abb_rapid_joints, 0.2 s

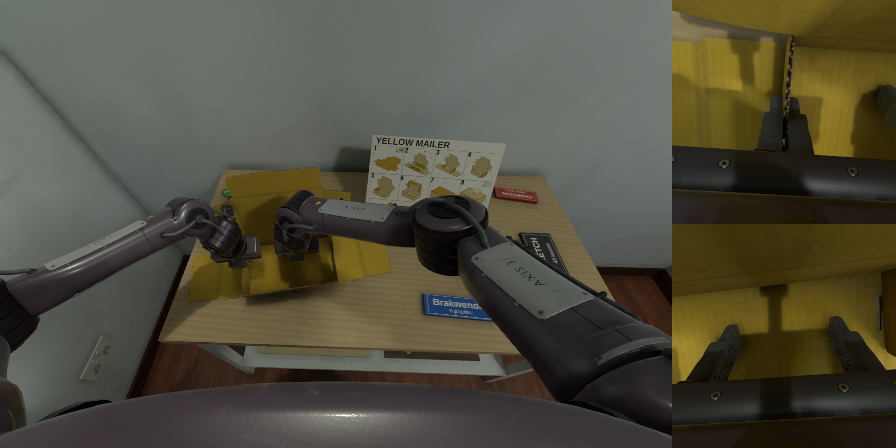R joints 66 -9 -105 51 -53 -27 139, 528 106 17, 35 5 -94, 14 -99 0, 80. L joints 44 50 -68 93 -60 -38 123, 492 248 37, 27 4 -96, 13 -99 0, 2. Torso joints 798. Base. Head 0 54. Camera 120 1 719, 58 0 -81, 0 -100 0
T_ROB_R: MoveAbsJ [66.4,-9.1,-104.8,51.1,-53.3,-27.3,138.6], vmax, fine, tool0;
T_ROB_R: g_MoveTo 80.0;
T_ROB_L: MoveAbsJ [43.8,50.1,-67.5,92.8,-60.2,-37.8,122.5], vmax, fine, tool0;
T_ROB_L: g_MoveTo 2.1;
Set_torso [797.6];
Set_base [0.0,0.0,0.0];
Set_head [0.1,54.4];

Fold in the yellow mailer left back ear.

T_ROB_R: MoveAbsJ [68.2,-7.1,-102.2,55.5,-57.1,-29.0,141.2], vmax, fine, tool0;
T_ROB_R: g_MoveTo 50.0;
T_ROB_L: MoveAbsJ [43.7,49.5,-67.7,91.3,-60.6,-36.5,121.7], vmax, fine, tool0;
T_ROB_L: g_MoveTo 0.2;
Set_torso [796.4];
Set_base [0.2,0.0,0.0];
